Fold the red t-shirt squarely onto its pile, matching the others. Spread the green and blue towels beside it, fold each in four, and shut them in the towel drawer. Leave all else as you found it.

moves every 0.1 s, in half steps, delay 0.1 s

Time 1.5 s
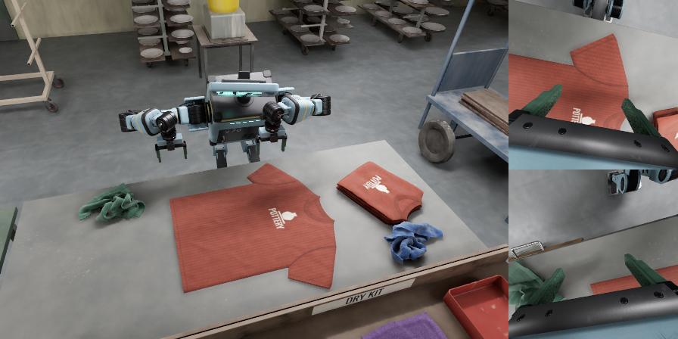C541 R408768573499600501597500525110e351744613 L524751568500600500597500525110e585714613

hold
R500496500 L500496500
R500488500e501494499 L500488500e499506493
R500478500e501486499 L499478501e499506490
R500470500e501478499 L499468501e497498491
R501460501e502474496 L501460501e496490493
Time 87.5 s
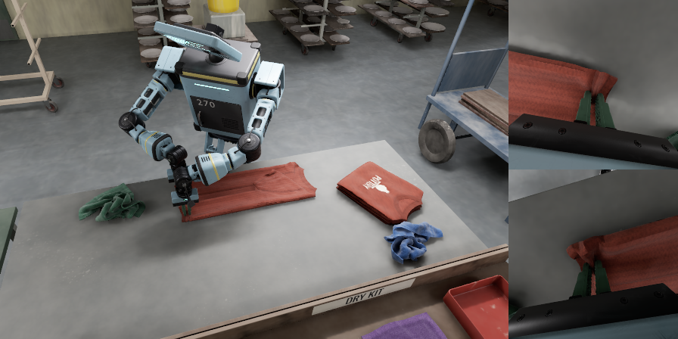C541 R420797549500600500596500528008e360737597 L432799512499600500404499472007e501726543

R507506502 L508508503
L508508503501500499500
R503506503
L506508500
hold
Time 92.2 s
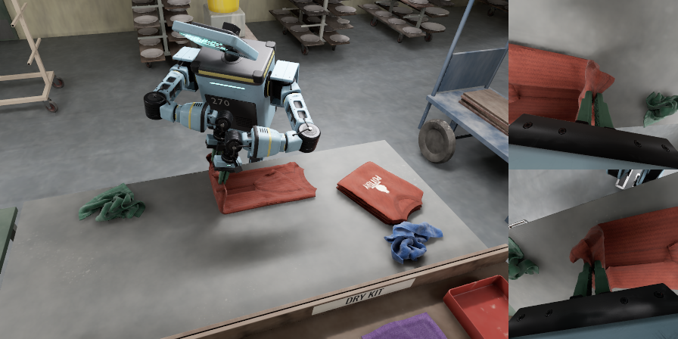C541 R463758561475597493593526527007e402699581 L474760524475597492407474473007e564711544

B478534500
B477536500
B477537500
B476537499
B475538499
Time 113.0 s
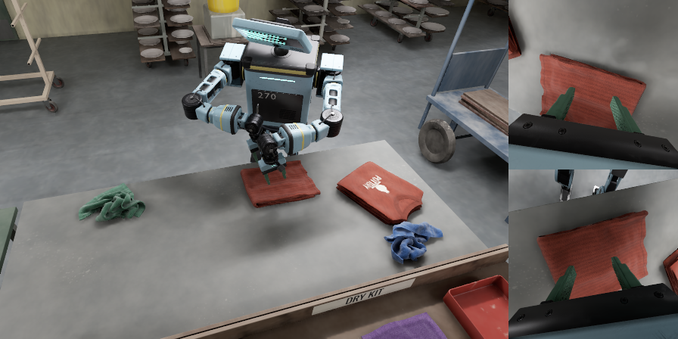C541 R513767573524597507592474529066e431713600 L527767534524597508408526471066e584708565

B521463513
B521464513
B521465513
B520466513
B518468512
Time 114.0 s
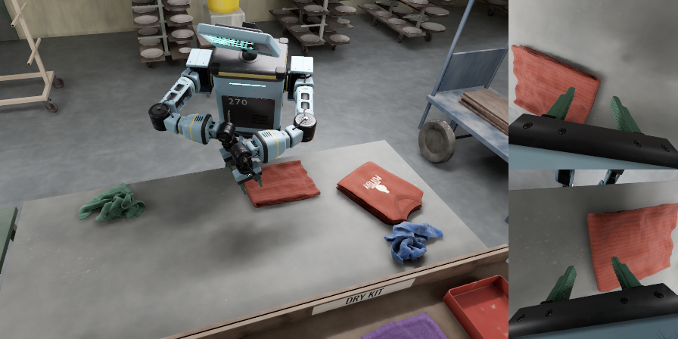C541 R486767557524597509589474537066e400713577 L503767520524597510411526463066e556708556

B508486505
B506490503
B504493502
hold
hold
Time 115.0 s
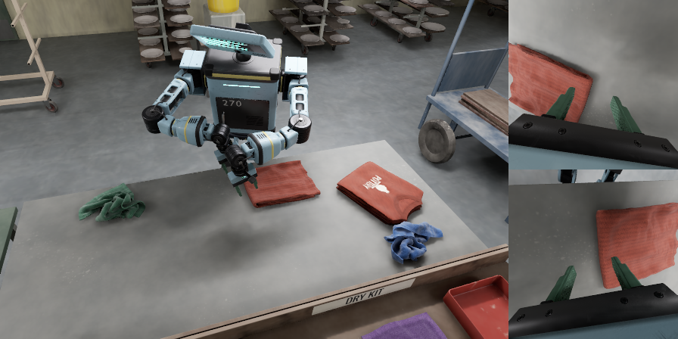C541 R482767556524597510589474537066e396713573 L500767519524597510411526463066e552708554

R501504507502500496500 L501504507502500496500
R498506513503502492500 L498508513503502492500
R498510518505504487500 L497512517505504487500
R501516524506504483500 L496518523506504483500
R502520526508504479497 L498522527508504479497e465502503
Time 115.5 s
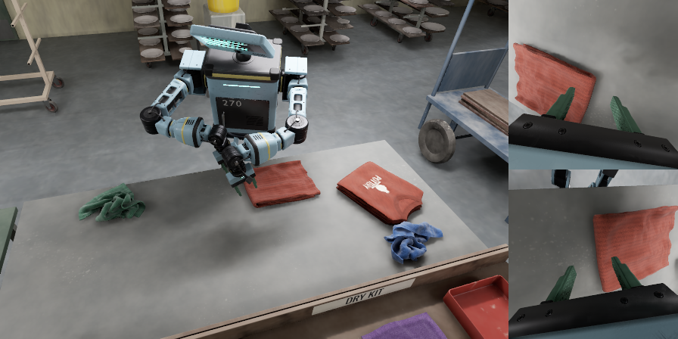C541 R482769560533594512587465534066e391717577 L499770523533594513413535466066e548709555

R503522527508504476500 L498526527506504478500e457496504
R506524527508504476500 L499526525506504478500e455496507
R508524526508504479500 L499526523509504478500e452498510
R508530523508506479500 L502530520509504478500e447506511
R511530520509506478500 L502532517508504479500e449518515
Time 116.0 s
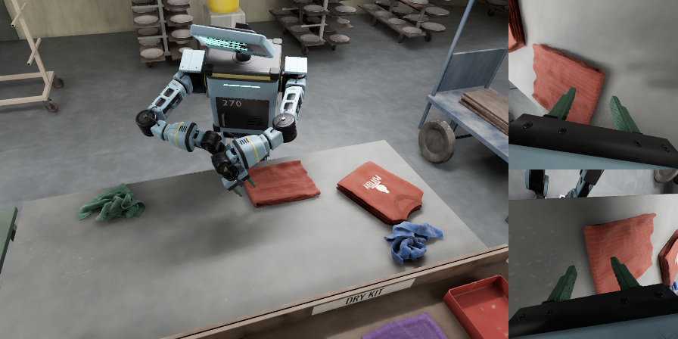C541 R484776567552583517579445527063e384727585 L499777529553583518422556472063e535710557

R512528516509504478497 L502530514508506479497e448526521
R514530515508504479500 L502532511509506478500e443534527
R514532515506504480500 L504532510508504479500
R517536512505504485497 L507534510505502485500
R518538510503502492497 L513536507503502492500
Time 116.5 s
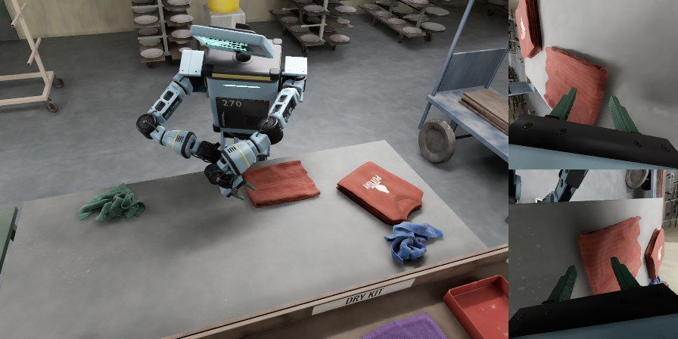C541 R489786571569570520567429520062e382737592 L501787533568570521433572480060e521718563

R520534509502500496497 L517536506500502497500
R515528505 L517528506
R510518505 L513518505
R506510503 L507510502
R503506500
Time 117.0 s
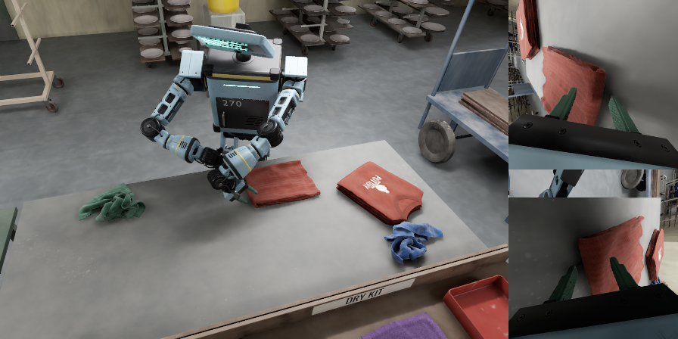C541 R492791572569569521566428520060e385741593 L504792534569570520433572480060e523722564

L500502500
hold
R500500500
hold
R503500500 L501500501
R506500500 L504502502
R510500502 L510502502
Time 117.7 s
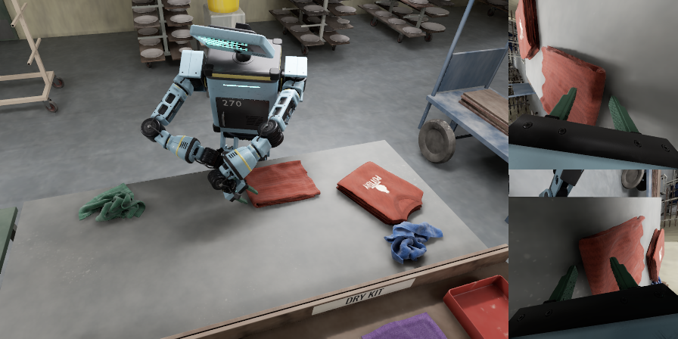C541 R492792572569569521566428520060e386741593 L504793534569570520433572480060e524722563

R513502505 L515502505
R515502505 L518502505
R520502506 L518502505
R520504506 L520502503
R518504505 L520504503
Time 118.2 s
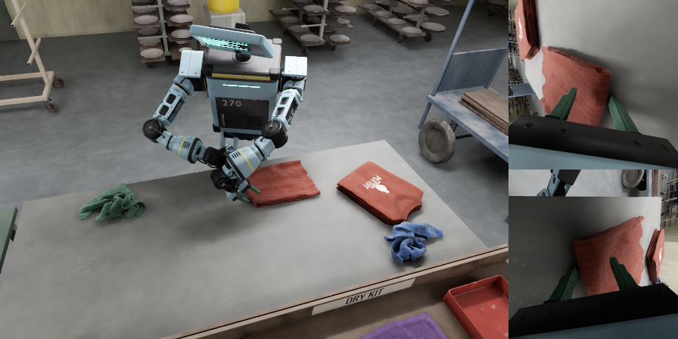C541 R496792573569570521567428520060e388742592 L507793535568570520433571480060e529721561

R515504505 L517504503
R513504505 L514504503
hold
hold
hold
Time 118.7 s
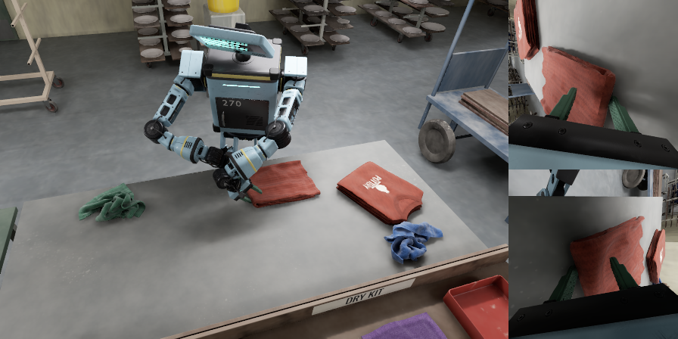C541 R497792573568570521567429520060e389742591 L509793536568570520432571480060e532721560

R507504502500500497497 L507504499500500497497
R506506503500500497492 L506506500500500497492
R501506499 L503506500
R496504498500500500494 L497504500501500499494
R494506497 L496506498
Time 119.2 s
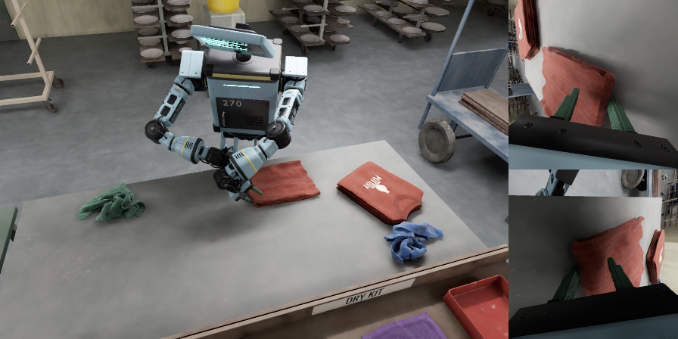C541 R497793574569570521567428520046e389743592 L509794536569570521433572480046e531722561

R494504497500500500494 L494502497500500500494
R494506497 L494504497
R496504498500500500492 L496504498500500500494
R497504500 L497504500
R497504500500500500494 L497504500500500500492
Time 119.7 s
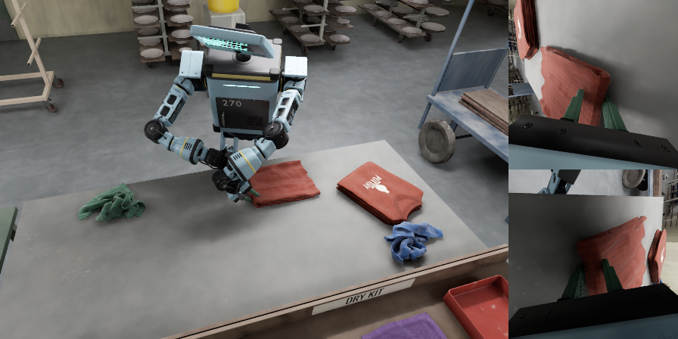C541 R496794573569570521567428520032e389743592 L508795535569570521433572480034e529722562

R499504499 L497506500
R499504499500500500494 L497506500500500500495
R500504500 L499504499
R499504501500500500494 L499504499500500500493
R497504500
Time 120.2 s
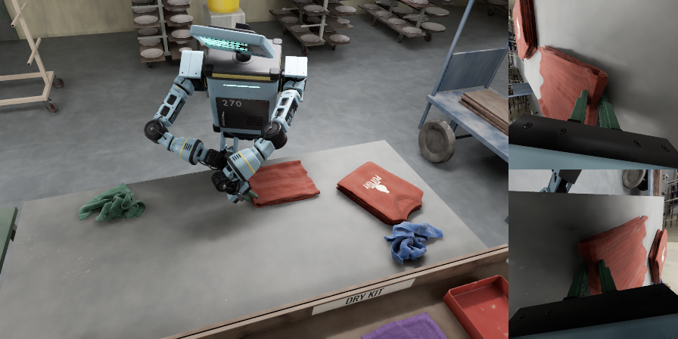C541 R496795573569570521567428520015e389744592 L508796535569570521433572480014e527723563

R499506499500500500494 L500504500500500500495
Re499496499 L499504499
R500504500500500500497 L499504499500500500495
R497506500 L500504500
L499506501
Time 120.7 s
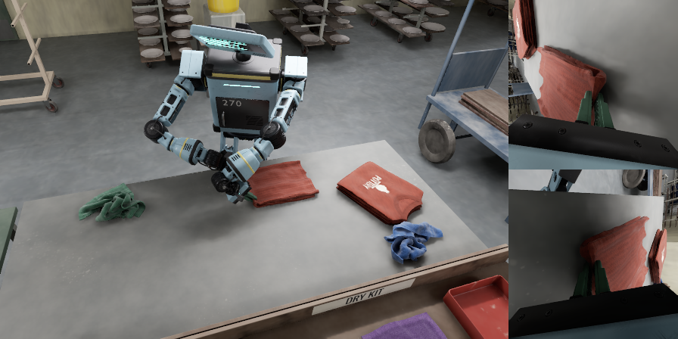C541 R495796573569569521566428520008e389743593 L508796535569569521434572480007e526724563

R500506500
hold
L500504500
hold
hold
hold
L500504500
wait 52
R500500500 L500498500
R500490500498500504500 L500490500498500504500
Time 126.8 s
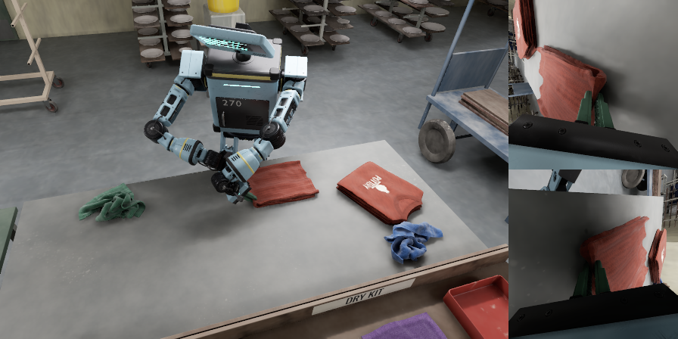C541 R496795573569569521566428520008e389743593 L508796535569569521434572480007e526724563

R501474501498500507500 L503476500498500507500
R504458502498500510500 L506460500497500508500e545456472
R508446500497500511500 L507448502495500513500e550436469
R510440502497500514500 L508442503495500515500e557432471
R511440503495500518500 L511440503497500517500e563440476
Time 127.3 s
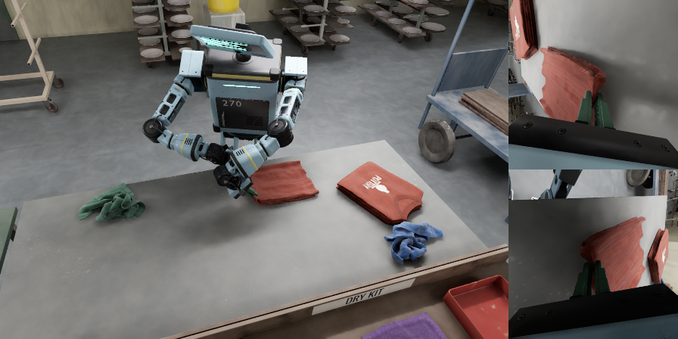C541 R497783573562576519573435522008e390736587 L509785535562576518427565478007e538711556

R515442505495500518500 L513442505495500518500e568448482
R518440505495500518500 L514438503494500520500e568450488
R518440505494500520500 L513440505495498521500e565456494
R517440506494498520500 L513442505497498520500e564460498
R515442505495498518500 L514442503495500518500e561462500
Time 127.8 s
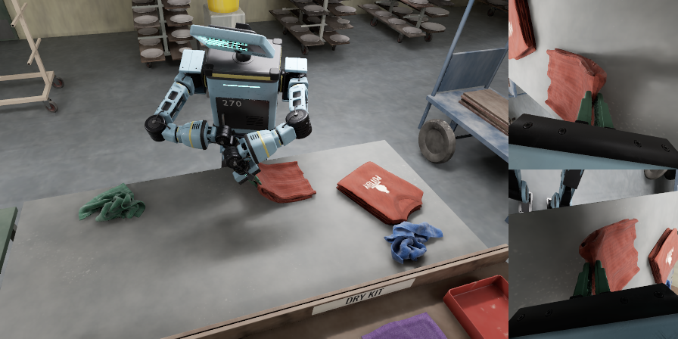C541 R501769574549586514583449525008e399724576 L512770536548586514417551475007e557698553

R515440505495500518500 L514440503495500518500e559462505
R514438503495500518500 L513438502495498518500
R514438503497498517500 L511440503494498517500
R514442503497496517500e543442476 L511442503495498515500
R514438500495498515500e544438480 L511438500495498515500
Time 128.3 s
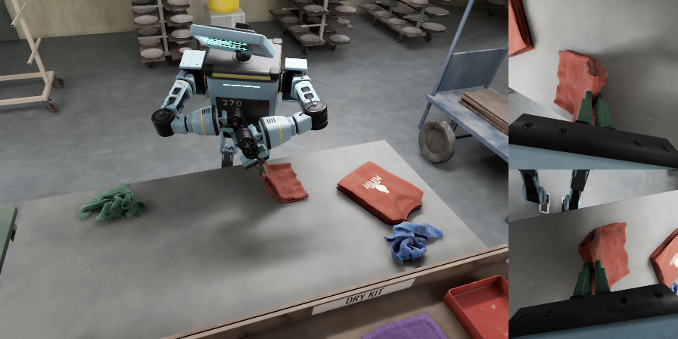C541 R505752575534594511589465528008e411709567 L516754537533594510410535472007e572689555

R513438499495498515500e543442484 L513438499495498515500
R511440500495498515500e541444489 L513438502495498515500
R510440499495498515500 L513440502497496514500
R506438497495498515500 L513438499495496515500
R503438494495496515500 L516440499495496515500
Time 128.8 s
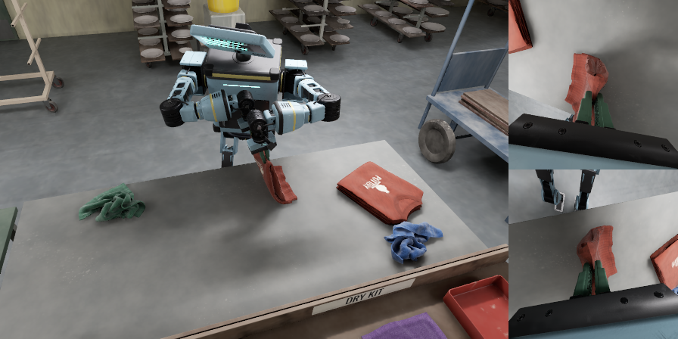C541 R508733575518598506593481531008e422694565 L520735537518598506407519468007e583681559

R502438493494490514500 L517438498494492514500e540472522
R502440490494486514500 L519440496494486514500
R499440484494484514500 L519438493494484514500
R498442480493482513500 L522442491495482513500
R499442476493482513500e525442512 L523442489495482513500
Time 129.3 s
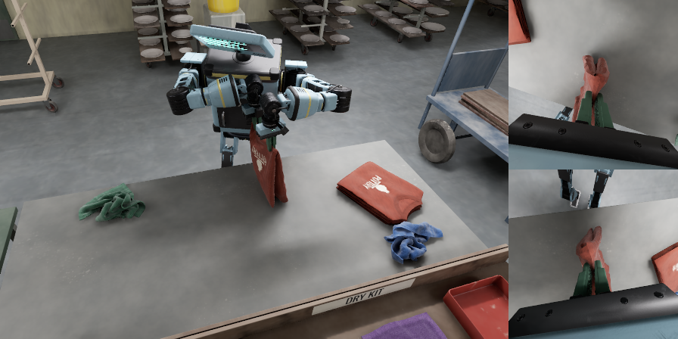C541 R508717572505600502590495544008e431681566 L525718536504600502410505456007e593675565

R499444473494482514500e521426519 L523442487493482513500
R499444470491478514500e519416526 L525444485491478514500
R500448467490476512500e518434525 L526448484491476514500
R498452460490474512500e519440526 L526452481491474511500
R497456453488472511500e518448525 L523454478490472510500
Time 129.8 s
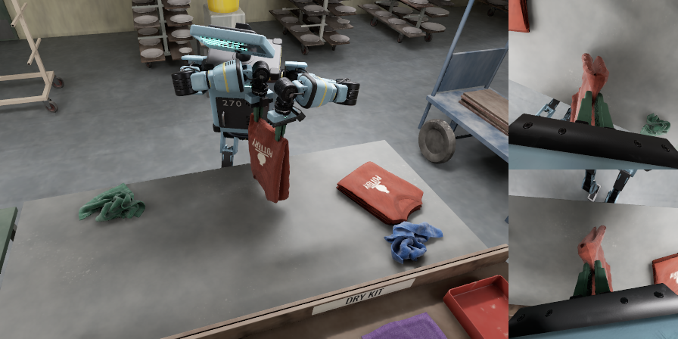C541 R508703564494600495580508559008e436662572 L531704532493600495420491441007e600671571

R495458447488470511500e516452526 L525458477488470511500e508492509
R495460445488470511500e515462522 L525460477488470511500e519486518
R495468447490474510500e515480513 L523470478491474511500
R496474455491478508500e514488509 L519474479491478508500
R495484466493484507500e510490507 L512484483494484505500
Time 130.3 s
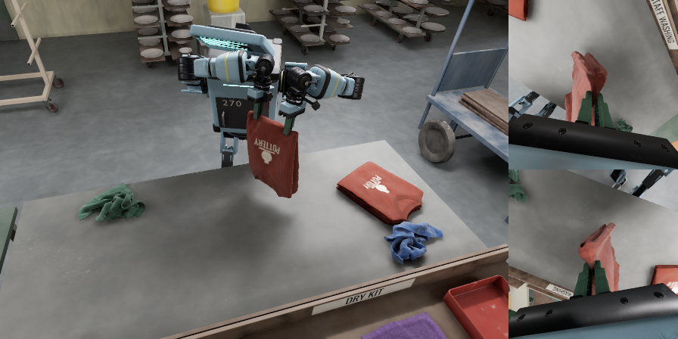C541 R507693551487598484561521576007e440653577 L537694526487598483439478423007e605669575

R496492479496490504500e504490507 L507492490497492503500
R499494490 L504494496499496501500
hold
L500500500
hold
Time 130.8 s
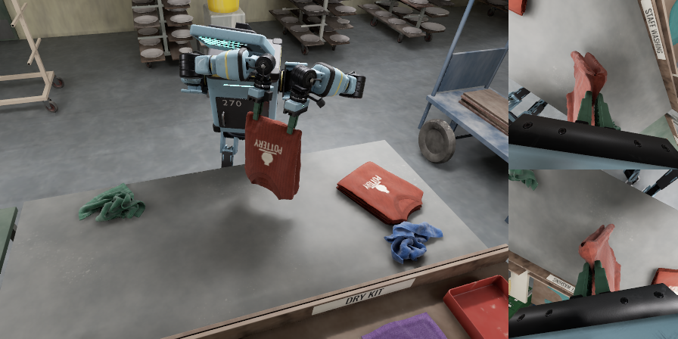C541 R506691547486597481556524580007e441652578 L539692524486597480445476420007e605669576

hold
hold
hold
hold
hold
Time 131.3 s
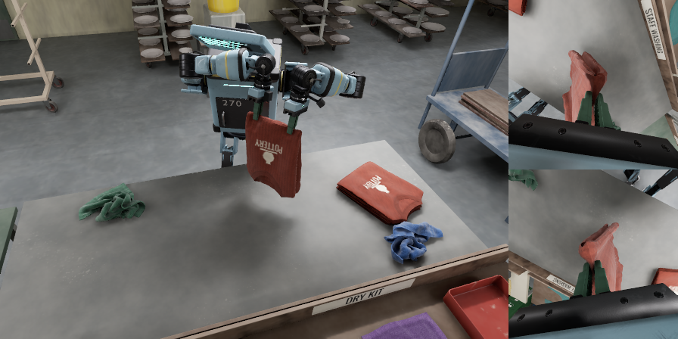C541 R506691547486597481556524580007e441652578 L539692524486597480445476420007e605669576

hold
hold
hold
hold
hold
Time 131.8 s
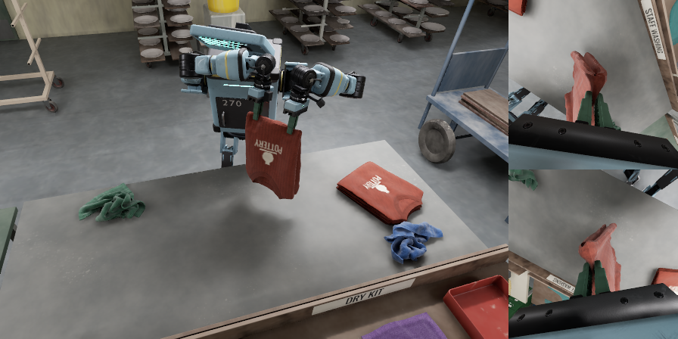C541 R506691547486597481556524580007e441652578 L539692524486597480445476420007e605669576

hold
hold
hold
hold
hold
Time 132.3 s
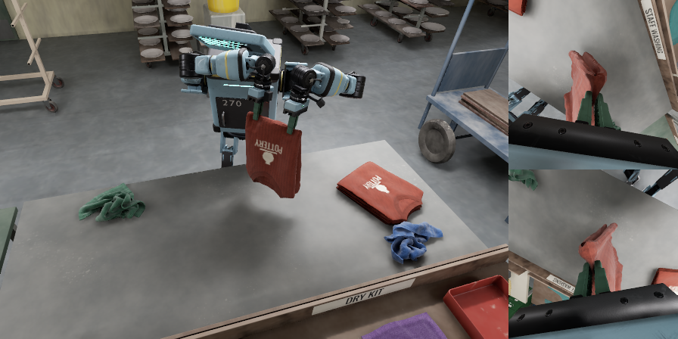C541 R506691547486597481556524580007e441652578 L539692524486597480445476420007e605669576

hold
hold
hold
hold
B500501502
B500504507
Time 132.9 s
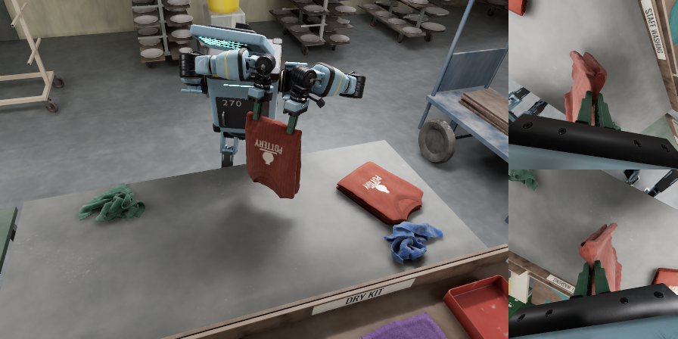C541 R507691547486597481555524580007e441652578 L539692524486597480445476420007e605669576

B500509514
B500514522
B500518530
B500521536
B500525542
